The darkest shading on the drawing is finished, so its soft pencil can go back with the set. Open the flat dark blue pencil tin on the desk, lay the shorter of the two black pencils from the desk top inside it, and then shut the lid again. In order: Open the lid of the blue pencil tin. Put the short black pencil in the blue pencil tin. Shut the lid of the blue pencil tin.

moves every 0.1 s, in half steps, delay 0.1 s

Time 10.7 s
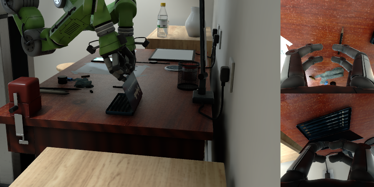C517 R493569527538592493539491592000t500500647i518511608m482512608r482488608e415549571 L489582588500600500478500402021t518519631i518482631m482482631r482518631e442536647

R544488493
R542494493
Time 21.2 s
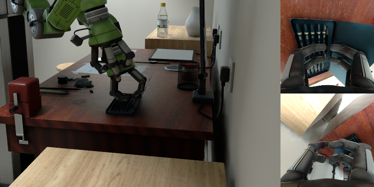C517 R487557480530595495440524576000t500500647i518511608m482512608r482488608e428529541 L497589532538591483591460491008t518513630i518489630m482489630r482512630e444516612

hold
hold
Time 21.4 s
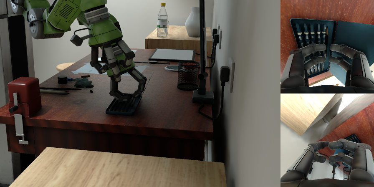C517 R487557480530595495440524576000t500500647i518511608m482512608r482488608e428529541 L497589532538591483591460491008t518513630i518489630m482489630r482512630e444516612

hold
L486476505
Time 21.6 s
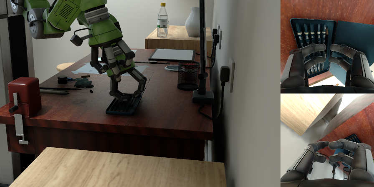C517 R487557480530595495440524576000t500500647i518511608m482512608r482488608e428529541 L497589532538591483591460491008t518513630i518489630m482489630r482512630e444516612

L475450512
L474432536t500499501i500499500m500499500r500501500
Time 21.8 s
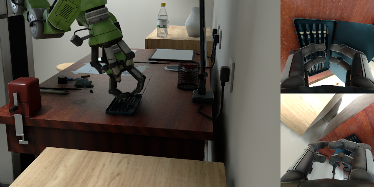C517 R487558480530595495440523576000t500500647i518511608m482512608r482488608e428529541 L495584532538591483591460491010t518513630i518488630m482489630r482512630e442520615

R500496506 L478430565
R512498525 L489442589502500500500m500499500
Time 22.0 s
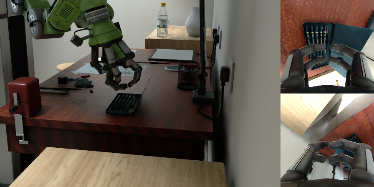C517 R487557480530595495440523576000t500500647i518511608m482512608r482488608e428529541 L492577538539591483591460491009t518513630i518487630m482488630r482512630e439528621

R527498546498498500500 L502458602m500499500
R542500564 L511468608
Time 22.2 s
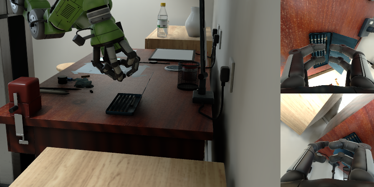C517 R490557485530595494440524576000t500500647i518511608m482512608r482488608e428530544 L492572549539591483591460491009t518512631i518487630m482488630r482512630e438534629

R551502577 L511472608502500500500
R555504585 L511472610
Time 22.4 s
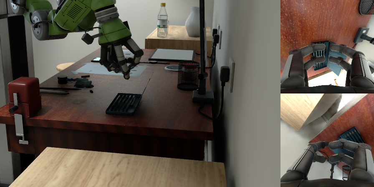C517 R496558492530595494439524576000t500500647i518511608m482512608r482488608e430532548 L494570560538591482591460491009t518512631i518487630m482487630r482512630e437538637

R553504585 L511472608504500500500
R553502585 L510474596
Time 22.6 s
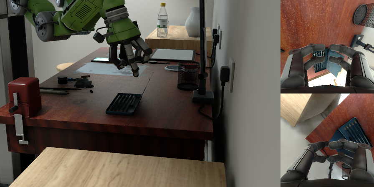C517 R501558501530595494439524576000t500500647i518511608m482512608r482488608e432533552 L495567571539591483591459490009t518512631i518487630m482487630r482512630e436541644

R553504585 L507478580504500500500
R555512583502498498500 L506484560
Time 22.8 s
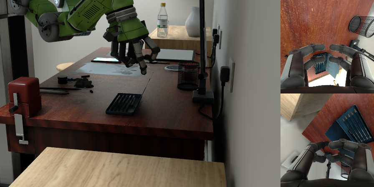C517 R507559510530595494439524576000t500500647i518511608m482512608r482488608e434534556 L495564580539591483591459490009t518512631i518487630m482487630r482512630e435543649

R551522577 L505488542502500500500
R534536562 L503494522
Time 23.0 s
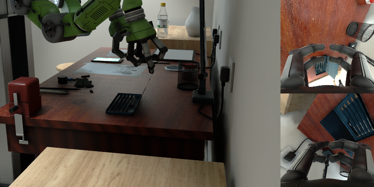C517 R513561518530595495439524576000t500500647i518511608m482512608r482488608e435535559 L496563584539591483591459489009t518512631i518487630m482487630r482512630e434543651

R515546541 L501496510
R497542520 L498498502
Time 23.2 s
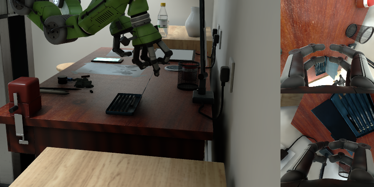C517 R515566523530595495439524576000t500500647i518511608m482512608r482488608e435538562 L496563585538591484591460489009t518512631i518487630m482487630r482512630e434543651

R489530511
R488514505
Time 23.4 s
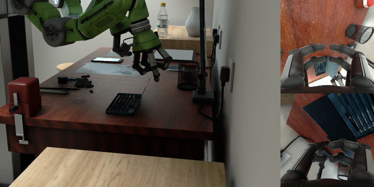C517 R514570524531595495439524576000t500500647i518511608m482512608r482488608e433540563 L496563585538591484591460489009t518512631i518487630m482487630r482512630e434543651

hold
R498500502
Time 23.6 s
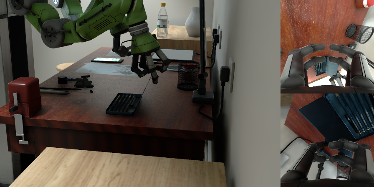C517 R514571524531595495439524576000t500500647i518511608m482512608r482488608e432540563 L496563585539591484591460489009t518512631i518487630m482487630r482512630e434543651

hold
R496498502 Lt500503500i500497500m500497500r500503500
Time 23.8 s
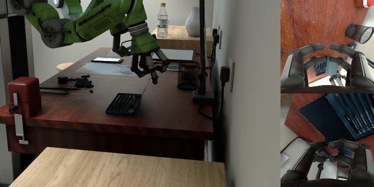C517 R514571524531595495439524576000t500500647i518511608m482512608r482488608e432540563 L496563585538591484591460489009t518512631i518487630m482487630r482512630e434543651

R482494503 Lt500509500i500492500m500492500r500509500
R464492506 Lt500514501i500487500m500487500r500514500
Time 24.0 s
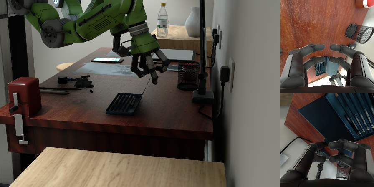C517 R512571524531595495439524575000t500500647i518511608m482512608r482488608e431540563 L496563585538591484591460489016t518516631i518484630m482484630r482516630e434543651

R450488509 Lt500516501i500483501m500483501r500517501
R443486512 Lt500514505i500482508m500482508r500518508
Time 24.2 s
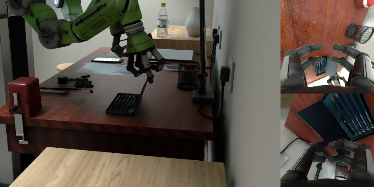C517 R509570525531595495439524575000t500500647i518511608m482512608r482488608e430541564 L496563585538591484591460489030t518524631i518478630m482478631r482523631e434543651

R439490512 Lt500514511i500482515m500482515r500518515
R439500512 Lt500515513i500482513m500482513r500518513
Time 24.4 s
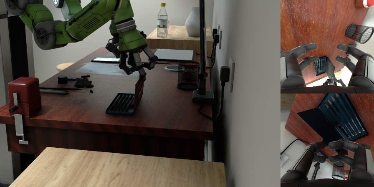C517 R501568526531595495439524575000t500500647i518511608m482512608r482488608e423543567 L496563585538591484591460489058t518536637i518462639m482462639r482538639e434543651

R439510512500500502500 Lt500516509i500483507m500483507r500517507
R443518512 Lt500517504i500485502m500485502r500514502
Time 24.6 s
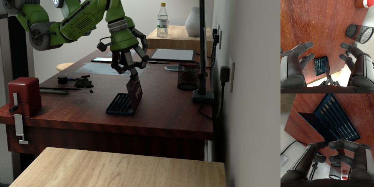C517 R495570527531595495439524575000t500500647i518511608m482512608r482488608e418544569 L496563585538591484591460489080t518547646i518451646m482451646r482549646e434543651

R448526509
R454534509
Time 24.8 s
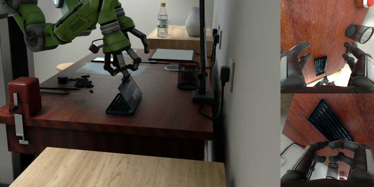C517 R489572528531595495439524575000t500500647i518511608m482512608r482488608e413546572 L496563585538591484591460489098t518557647i518443646m482443646r482557646e435543651

R462536508
R468536508
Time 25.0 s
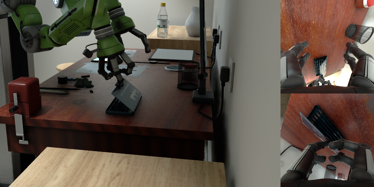C517 R485576529531595495439524576000t500500647i518511608m482512608r482488608e409547574 L496563585538591484591460489101t518558646i518442646m482442646r482558646e435543651

R476534505
R484532505
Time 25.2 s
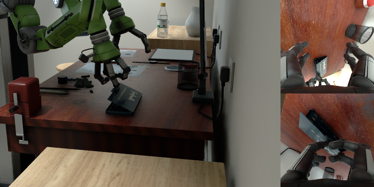C517 R482580529531595495439524575000t500500647i518511608m482512608r482488608e407549576 L496563585539591484591460489101t518558646i518441646m482442646r482558646e435543651

R490526503
R492518502
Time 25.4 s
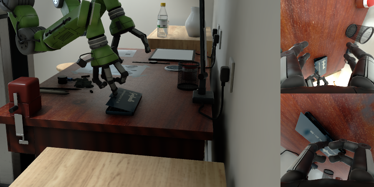C517 R481583529531595495439523575000t500500647i518511608m482512608r482488608e405549577 L496563585539591484591460489101t518558646i518441646m482441646r482558646e435543651

R494512502
R496508502
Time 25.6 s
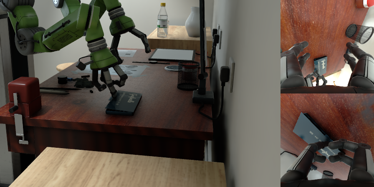C517 R481585529531595495439524575000t500500647i518511608m482512608r482488608e404550578 L496563585539591484591460489101t518558646i518441646m482441646r482558646e435543651

R498506502
R498506502
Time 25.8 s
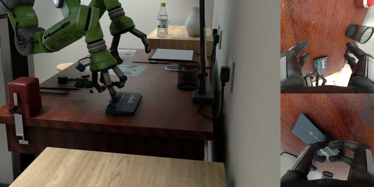C517 R481586529531595495439524576000t500500647i518511608m482512608r482488608e404550578 L496563585539591484591460489101t518558646i518441646m482441646r482558646e435543651

hold
hold
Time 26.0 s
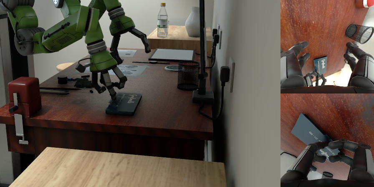C517 R481586529531595495439524575000t500500647i518511608m482512608r482488608e404550578 L496563585539591484591460489101t518558646i518441646m482441646r482558646e435543651

hold
R496480498t500501500
R491454491
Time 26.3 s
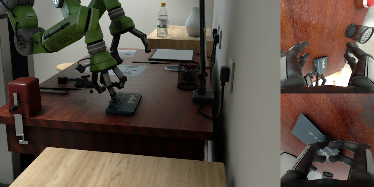C517 R481586529531595495439524576000t500500647i518511608m482512608r482488608e404550578 L496563585539591484591460489101t518558646i518441646m482441646r482558646e435543651

R485432477
R478426467
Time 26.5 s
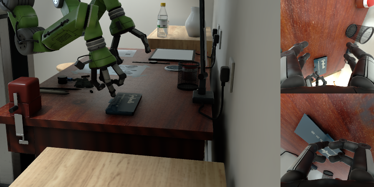C517 R480580528531595495439524575000t500500647i518511608m482512608r482488608e406548576 L496563585538591484591460489101t518558646i518441646m482441646r482558646e435543651

R476432461
R478444463
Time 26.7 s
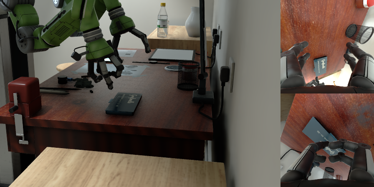C517 R477572524531595495439524575000t500501647i518511608m482512608r482488608e408546574 L496563585539591484591460489101t518558646i518441646m482441646r482558646e435543651

R482460473
R489472483
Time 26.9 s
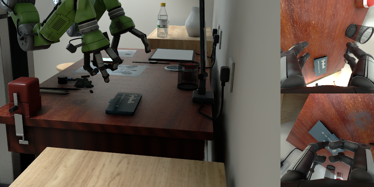C517 R475567520531595495439524576000t500501647i518511608m482512608r482488608e409544572 L496563585539591484591460489101t518558646i518441646m482441646r482558646e435543651

R494486492
hold
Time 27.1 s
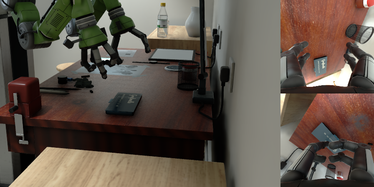C517 R474565518531595495439524576000t500501647i518511608m482512608r482488608e410543571 L496563585539591484591460489101t518558646i518441646m482441646r482558646e435543651

hold
R498498504
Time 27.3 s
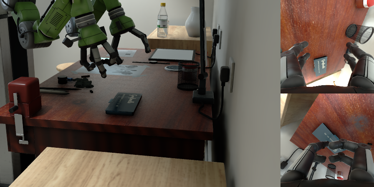C517 R474565518531595495439524576000t500501647i518511608m482512608r482488608e410543571 L496563585539591484591460489101t518558646i518441646m482441646r482558646e435543651

hold
R498498502
